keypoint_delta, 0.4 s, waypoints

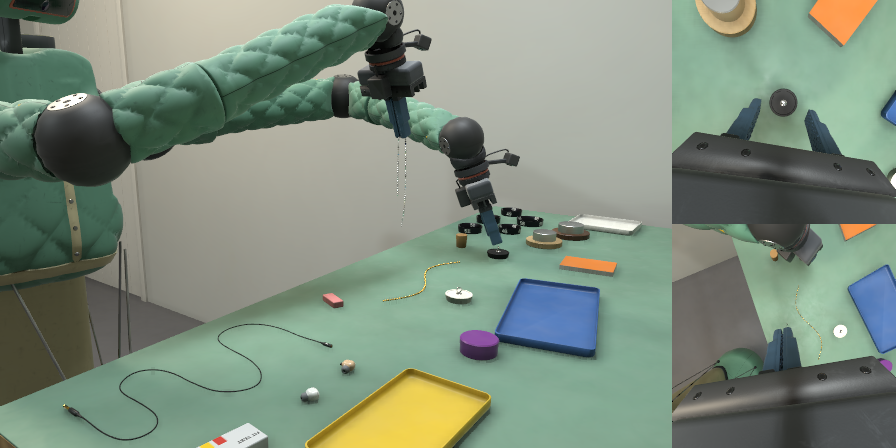R 120 80 1055, 25 93 27, 73 0 -68, 1. L 324 300 1151, 35 94 -4, -12 0 -99, 62. Camera 349, 0 23 97, 100 1 0

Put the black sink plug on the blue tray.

R518415371503500497496500504 L500500500
